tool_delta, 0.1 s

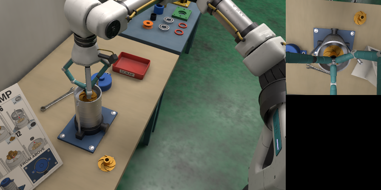R -104 623 596, 0 100 0, -73 0 -69, 9, tips 0 -10 167, 10 6 167, -9 6 166. Base. Camera 1573, 9 71 70, 99 -12 0

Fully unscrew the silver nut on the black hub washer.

R500500499500500427491t500505497i494495496m505497497
